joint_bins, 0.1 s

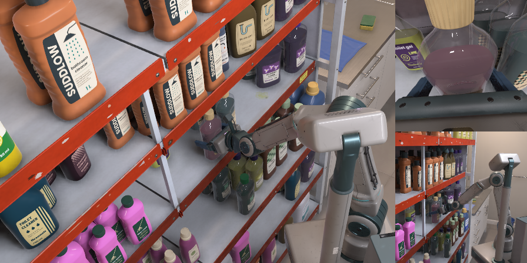R joints -55 9 -3 127 27 -25 160, 441 427 1189, 70 60 -39, 65 -76 0, 96. Torso joints 582. Camera -696 440 2370, 70 1 -71, -10 -99 -12

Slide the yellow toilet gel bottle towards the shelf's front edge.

127 125 128 131 129 127 127 222 128
